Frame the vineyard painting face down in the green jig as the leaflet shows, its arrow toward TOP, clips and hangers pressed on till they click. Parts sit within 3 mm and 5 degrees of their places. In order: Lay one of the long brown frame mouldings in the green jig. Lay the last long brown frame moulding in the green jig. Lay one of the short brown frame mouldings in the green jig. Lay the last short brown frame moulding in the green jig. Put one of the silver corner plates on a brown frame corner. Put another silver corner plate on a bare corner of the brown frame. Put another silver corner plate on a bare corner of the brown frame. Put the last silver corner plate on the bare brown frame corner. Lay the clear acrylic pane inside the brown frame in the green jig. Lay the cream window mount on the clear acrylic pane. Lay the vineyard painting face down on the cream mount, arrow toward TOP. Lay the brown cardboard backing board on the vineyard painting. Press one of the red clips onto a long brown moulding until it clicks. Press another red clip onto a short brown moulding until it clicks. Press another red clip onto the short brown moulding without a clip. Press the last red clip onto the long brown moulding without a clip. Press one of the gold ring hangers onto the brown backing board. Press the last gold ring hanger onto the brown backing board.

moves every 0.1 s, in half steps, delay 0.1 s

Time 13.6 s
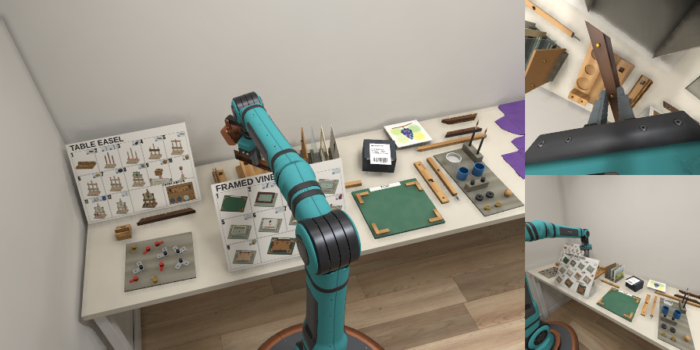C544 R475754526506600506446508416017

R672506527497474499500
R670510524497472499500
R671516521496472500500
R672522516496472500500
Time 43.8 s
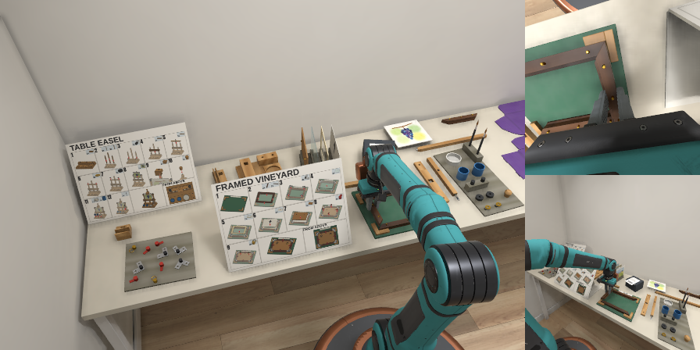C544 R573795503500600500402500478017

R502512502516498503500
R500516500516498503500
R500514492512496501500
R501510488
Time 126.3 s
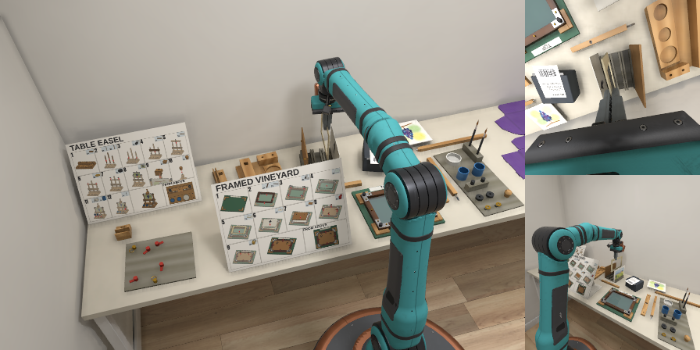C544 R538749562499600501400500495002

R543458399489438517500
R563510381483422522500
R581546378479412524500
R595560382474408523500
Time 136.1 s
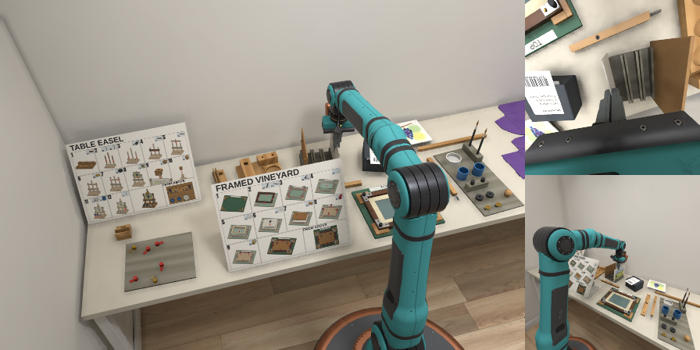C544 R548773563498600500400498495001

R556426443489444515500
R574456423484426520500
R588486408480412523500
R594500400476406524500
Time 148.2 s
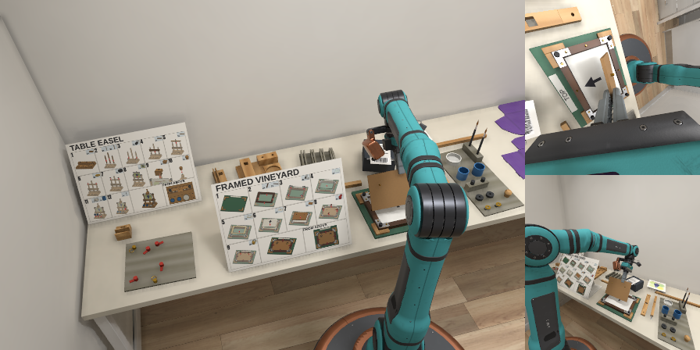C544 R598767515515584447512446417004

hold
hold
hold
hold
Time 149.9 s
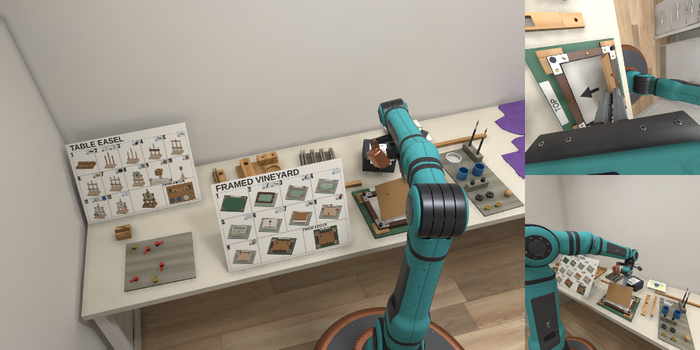C544 R601773512520582446519442420004

R491510494501502502500
R500508492500506508500
R511510488499508512500
R515510487497508512500
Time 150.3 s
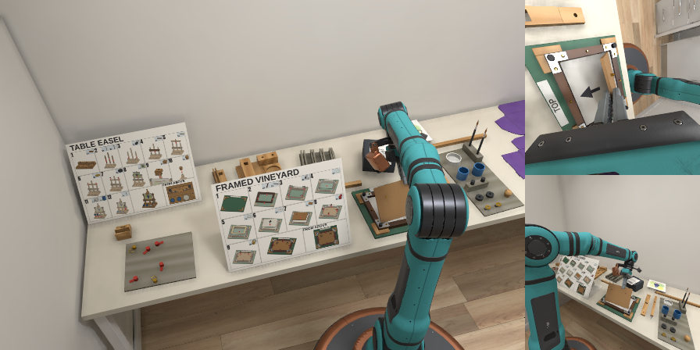C544 R601775512518582446519443420004

R513506487
R509502490
R504500493
R501500494
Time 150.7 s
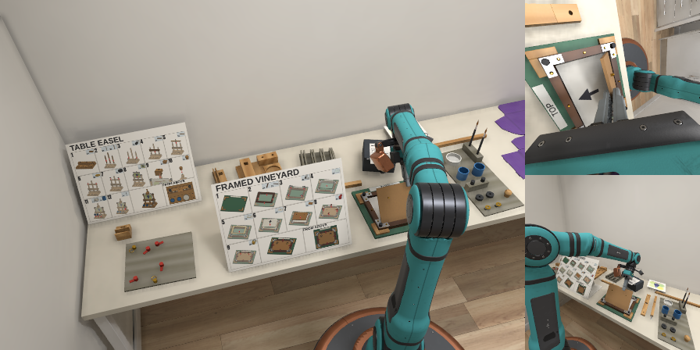C544 R603777510513582444519443420004

R501500496
hold
hold
R501500496500500500522
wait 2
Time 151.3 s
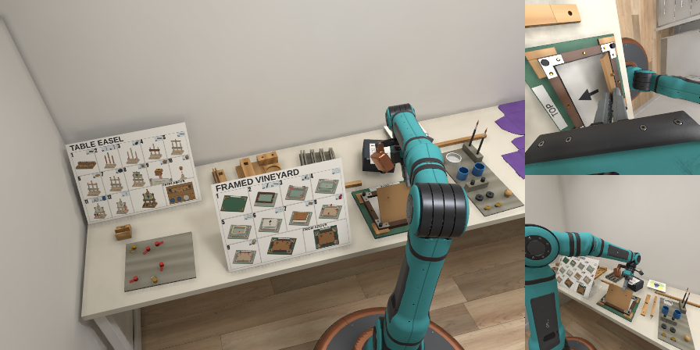C544 R603777510512582444519443420014

hold
R496502507
R495510521
R492526535502500500500
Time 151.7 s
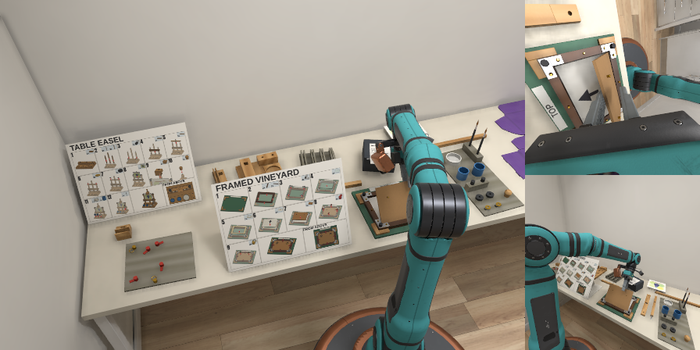C544 R603777511512582444519443420026

R490542543506500501500
R490558543512500503500
R492566535516500504500
R494568527518500504500
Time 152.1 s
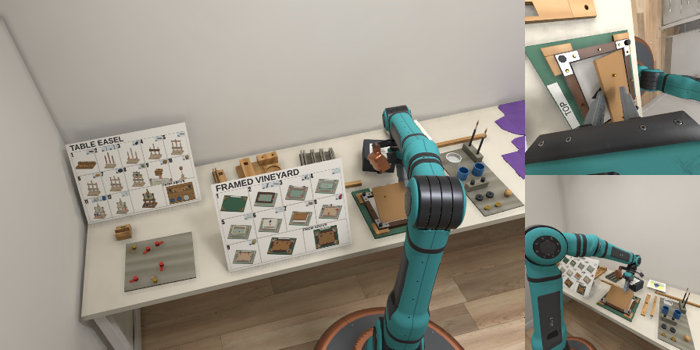C544 R601784517512584447519446418026

R494566517516500504500
R495550513512500503500
R495530511
R497512514
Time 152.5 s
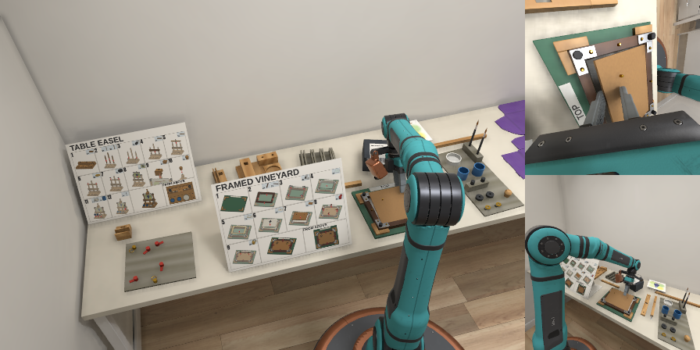C544 R601794520510588453520452415026

R496502516
R497498514
hold
hold
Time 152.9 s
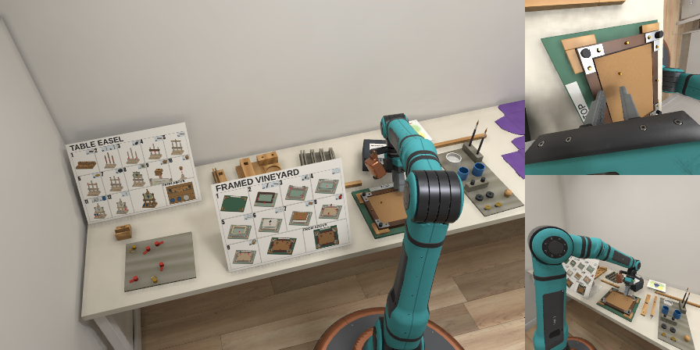C544 R600795523510588454520453414026

hold
hold
R498476501
R491454504
R462426505504502501500
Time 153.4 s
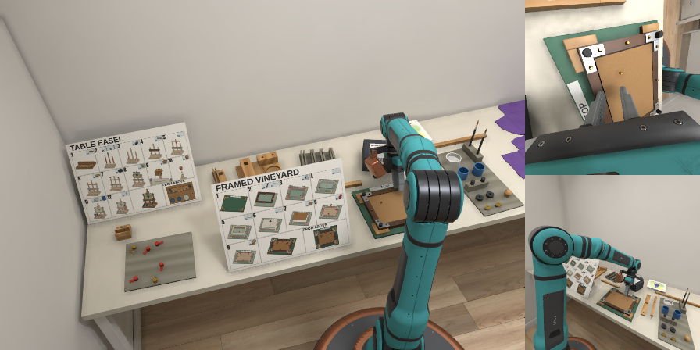C544 R600794523510588454520453414026

R426412507
R388410507506504499500
R361418507506504499500
R347426507508506502500
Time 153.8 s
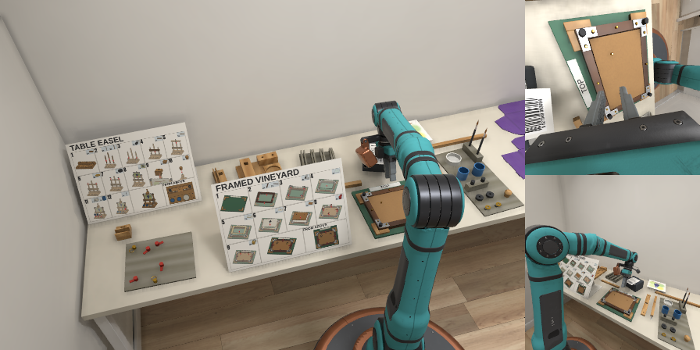C544 R591783525510589456519455413026

R340430504508506502500
R338434503507508504500
R335436500507508504500
R334442497509508504500
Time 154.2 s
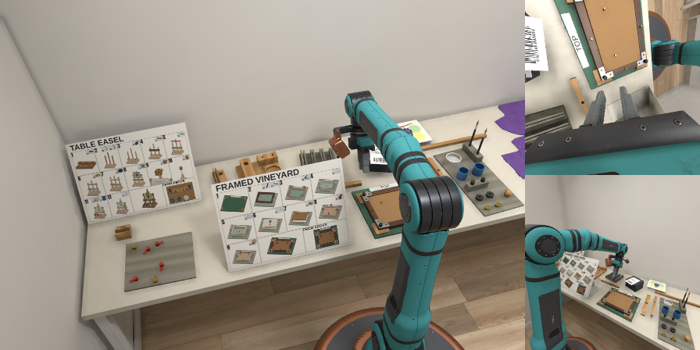C544 R564771526508591460516459410026

R332446495509508504500
R331450492510508504500
R329456491508508503500
R328460487508506503500
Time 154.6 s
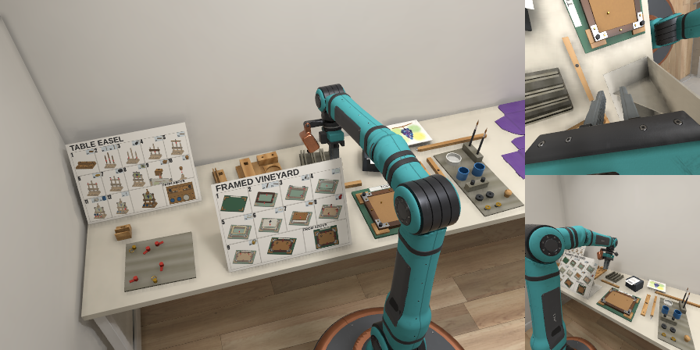C544 R538762526506593464513464408026

R329466484508506503500
R329470482510508503500
R327474479510508503500
R328478476510508503500
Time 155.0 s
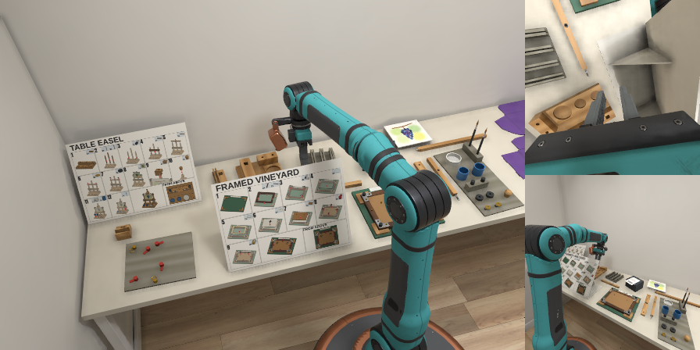C544 R511757524505595468510468406026

R328484473508508503500
R328490470510508503500
R328494468510508503500
R328498468510508503500
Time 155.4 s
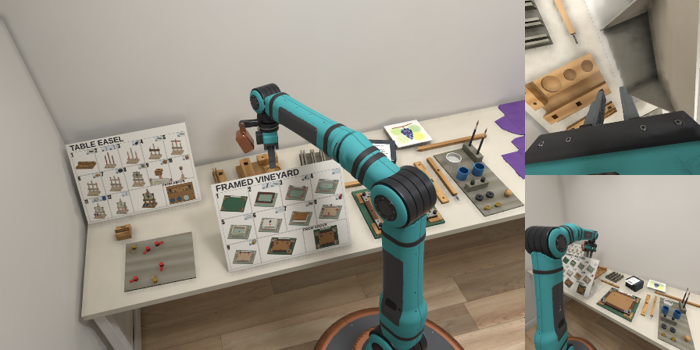C544 R485755520503596473506473404026

R330498465508508502500
R330500465508508502500
R329502463510508502500
R331508459510508502500
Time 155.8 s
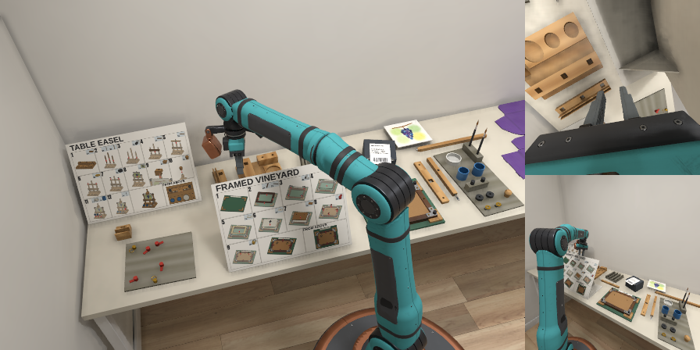C544 R458755515502597478503478403026

R333516456510508502500
R337526450510508502500
R340536446512508502500
R345546439512510502500
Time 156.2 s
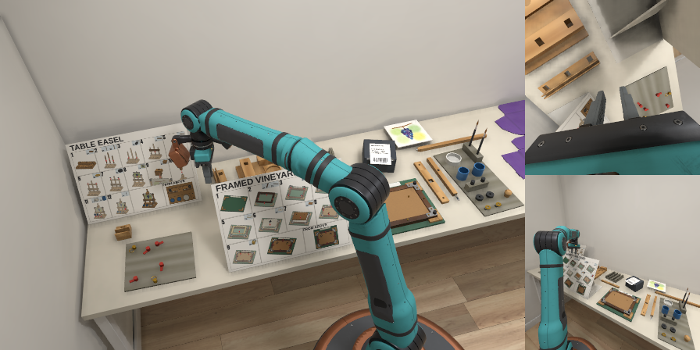C544 R435757509501598482499482402026

R351556433512510502500
R360568428512510502500
R368578424512510501500
R379588419514510501500
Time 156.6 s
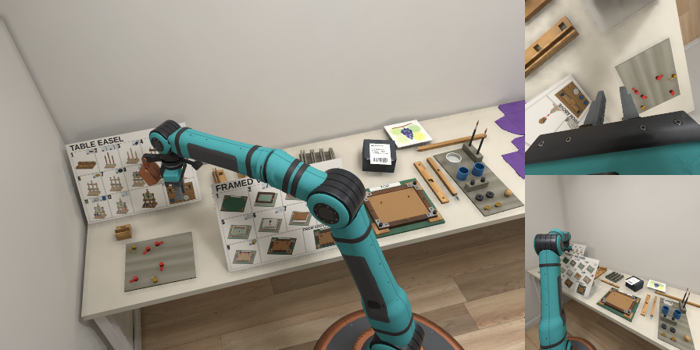C544 R408766498500599490493490401026

R390596416514510501500
R402606416514510501500
R418608422512510501500
R443598440
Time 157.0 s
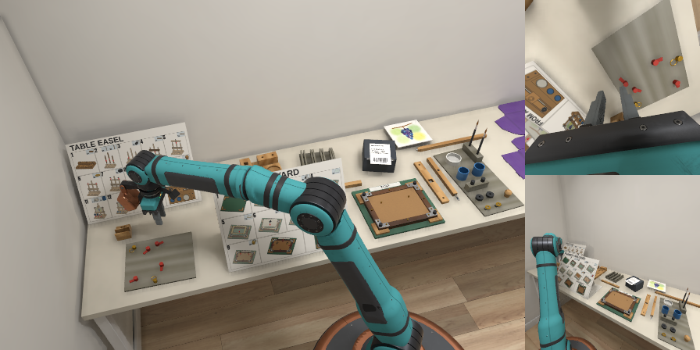C544 R391782486500600497488497401026

R467578462
R485548482502502502500
hold
hold
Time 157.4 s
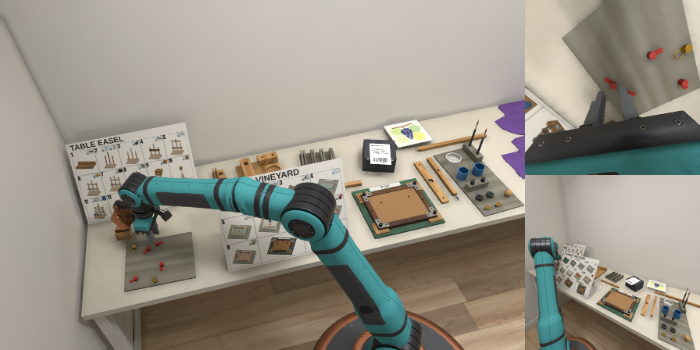C544 R385794480500600500485500401026

R502500498
hold
hold
hold
hold
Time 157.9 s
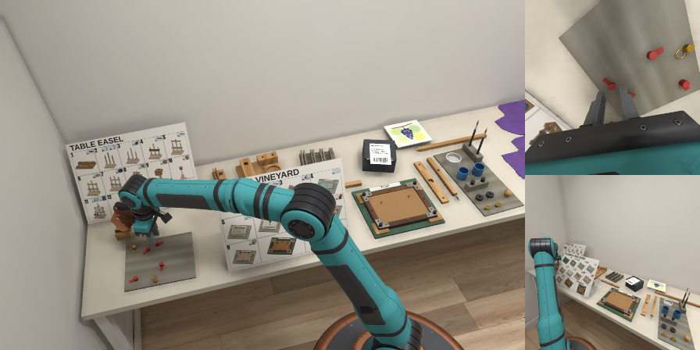C544 R385795479500600500485500401026

R504494499
hold
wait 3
R502512500
R502526498
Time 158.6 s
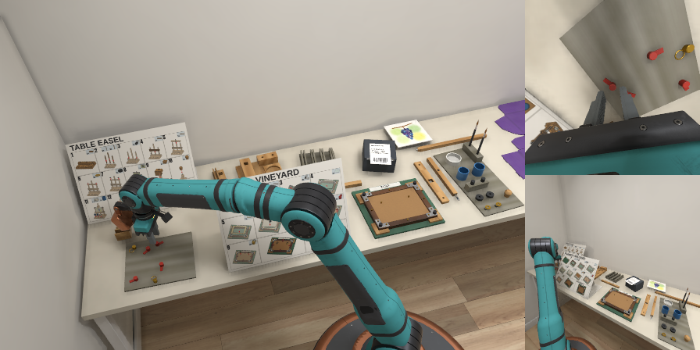C544 R385795480500600500485500401026

R502538498
R502540498
R504528497
hold
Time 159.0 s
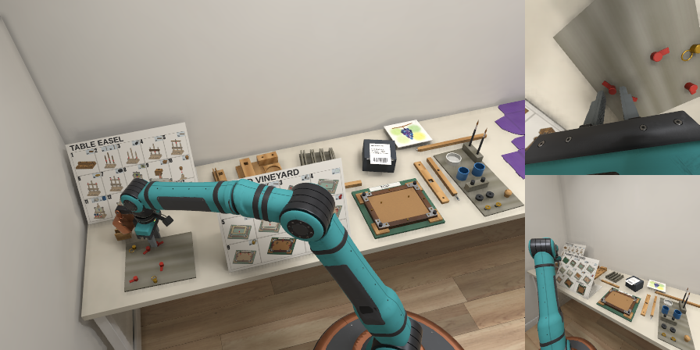C544 R385800480500600500485500401026

hold
hold
R502498500500500500474
hold
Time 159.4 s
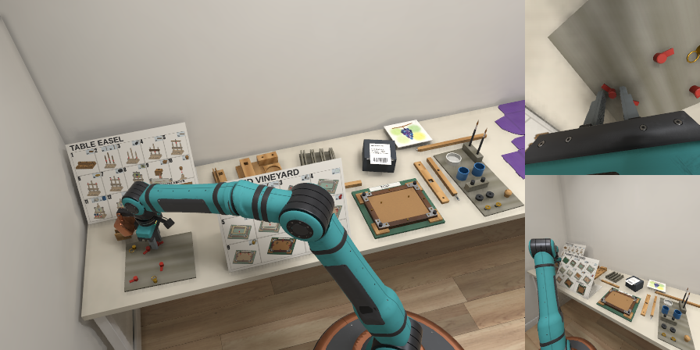C544 R385802479500600500485500401026

hold
hold
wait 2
R502476498
R504450501
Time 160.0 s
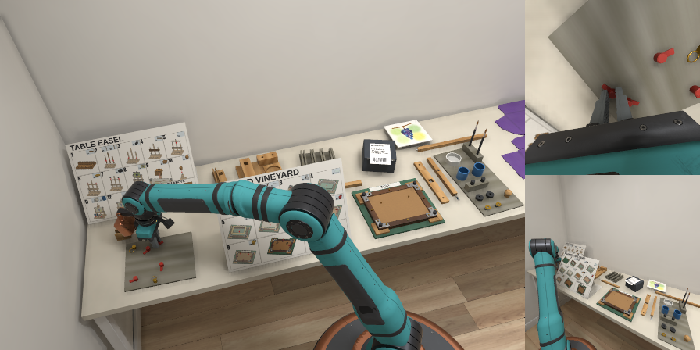C544 R385802480500600500485500401013

R516412514500508500500
R531384532500518500500
R555372554500532500500
R576374572500540500500
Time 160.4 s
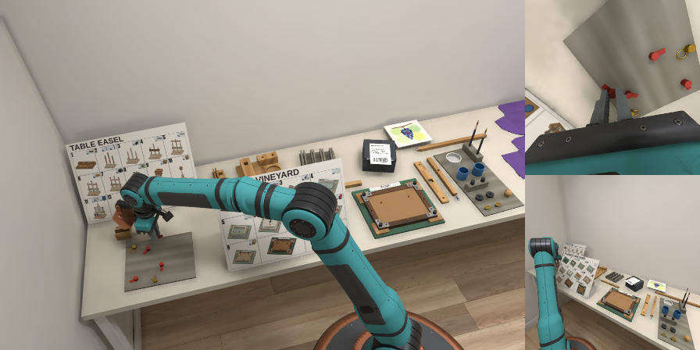C544 R387792481500600500482500402013

R595384583500546500500
R607392583500548500500
R621404582502548499500
R629412577502546499500
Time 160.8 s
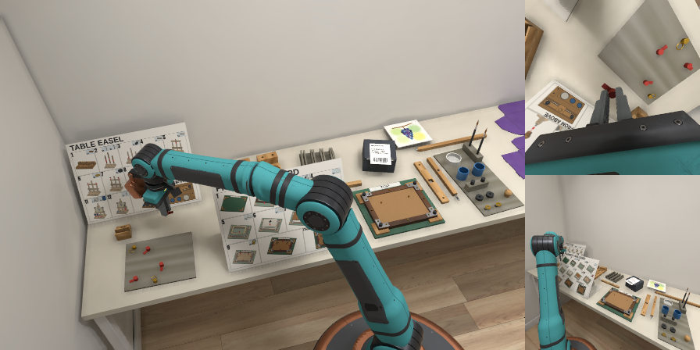C544 R397775492500600500463499407013

R641424571502544499500
R648434567502542499500
R656446561502540499500
R661456555500538500500
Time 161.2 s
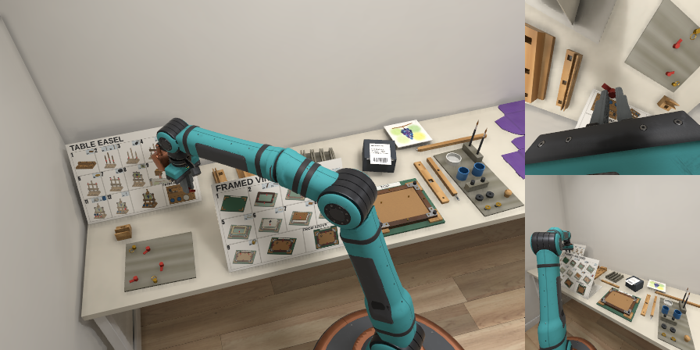C544 R420761505499600500439500421013

R665468550500536500500
R667478544500532500500
R671486540500530497500
R672492537500528497500
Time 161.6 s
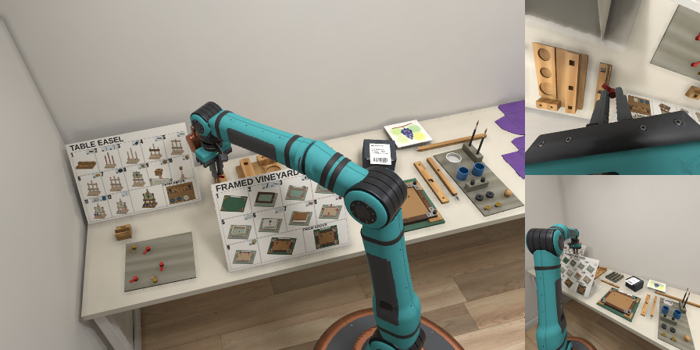C544 R445755514499600500424499435013

R672496534501528498500
R673498534501528498500
R674498532501528498500
R674498534501528498500
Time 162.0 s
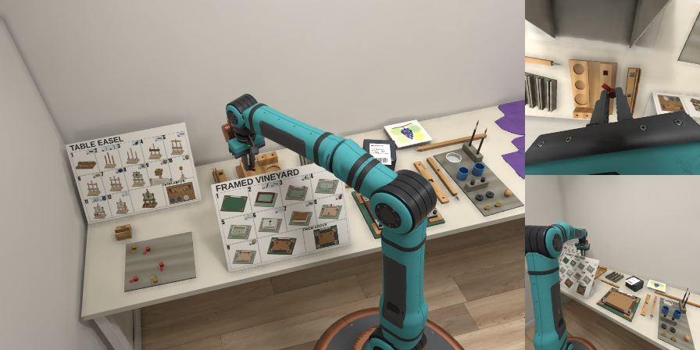C544 R472755520499600500415499448013

R674498534501528498500
R674498533501528498500
R673500532501528498500
R673502531501528498500
